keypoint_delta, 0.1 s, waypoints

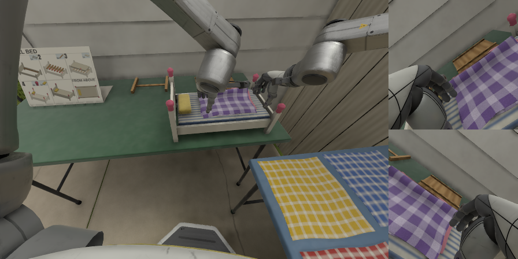R 273 336 474, -3 99 14, -11 -14 98, 64, tips 12 10 134, 25 91 135, 6 91 135, -12 92 131. L 53 339 450, 0 99 14, 11 14 -98, 65, tips 12 -10 134, 25 -91 135, 6 -91 136, -11 -91 131. Base. Head 6 48. Camera 519, 0 75 67, 100 0 0

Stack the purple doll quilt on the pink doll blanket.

R500478492501500497499498506t500499500i500501500m500500500r500500500 L500478491500501498499498507t499500500i500499500m500500500r500500500 B500500500 E502500
